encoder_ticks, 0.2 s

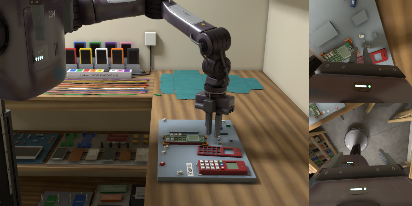R joints 169 40 -100 133 -73 72 -170, 230 -105 401, 0 0 -100, 0 -100 0, 110. L joints 99 38 -116 82 -70 10 26, 546 247 53, 0 0 -100, 95 -31 0, 17. Torso joints 701. Base. Camera 697 -893 530, -27 91 -32, 96 29 0
3975,2499,913,3565,1220,2871,116,110,3170,2485,726,2979,1250,2157,2341,17,701,0,0,2048

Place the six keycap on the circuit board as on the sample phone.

3976,2500,914,3565,1220,2872,117,110,3149,2451,749,2902,1234,2167,2436,17,701,0,0,2048
